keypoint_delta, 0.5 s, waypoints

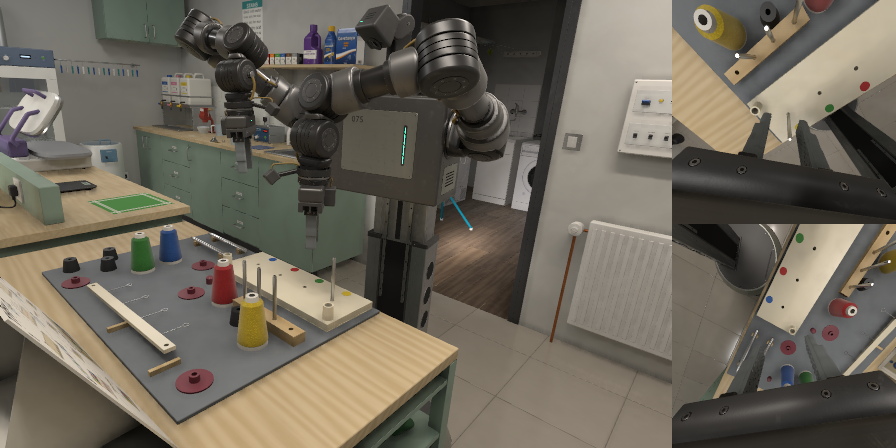R -213 188 1036, 8 100 0, -2 0 -100, 54. L -37 300 833, 0 100 0, 6 0 100, 34. Base. Camera 476, 1 30 95, 100 -4 0

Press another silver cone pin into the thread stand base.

R456509500547499470464499497 L407520464499500499499500499 B500500500
